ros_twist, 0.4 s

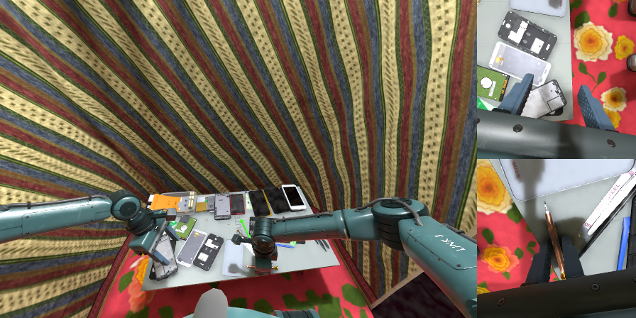R 388 -120 272, -1 -2 -100, 98 -18 -1, 17. L 416 162 399, -9 -33 -94, -97 26 0, 64. Base. Camera 115 -10 955, 79 -9 -61, -12 -99 0

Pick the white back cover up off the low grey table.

right_twist: {linear: {x: 0.000, y: 0.000, z: 0.034}, angular: {x: 0.00, y: 0.00, z: 0.00}}
right_gripper: {position: 0.024}
left_twist: {linear: {x: 0.000, y: 0.000, z: 0.000}, angular: {x: 0.00, y: 0.00, z: 0.00}}
left_gripper: {position: 0.064}
cmd_vel: {linear: {x: 0.000, y: 0.000}, angular: {z: 0.000}}
